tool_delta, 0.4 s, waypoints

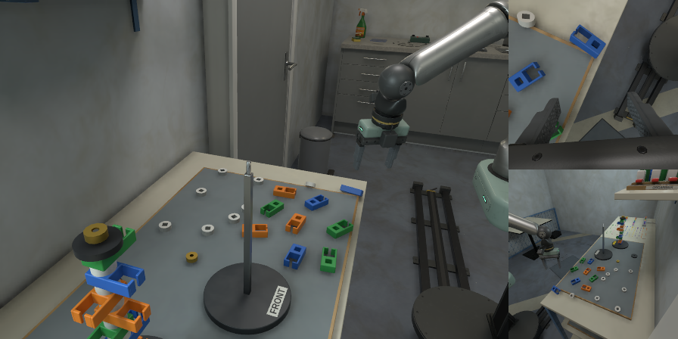R 314 419 846, -2 99 16, 99 0 16, 78. Base. Camera 566, 1 46 89, 100 -2 0

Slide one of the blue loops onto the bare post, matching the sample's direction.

R546498549493497551500
